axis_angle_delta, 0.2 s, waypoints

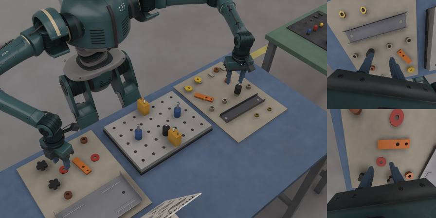R 381 -403 904, 0 0 -100, 94 34 0, 45. L 494 374 969, 0 -1 -100, -51 -86 1, 45. Base. Camera 1176 -602 1971, -53 45 -72, 63 78 3

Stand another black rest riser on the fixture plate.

right position: 0.0 0.0 0.0
left position: 0.0 3.8 -1.1; rotation: 0.93 -0.23 0.27 0.2
base: 0.0 0.0 0.0
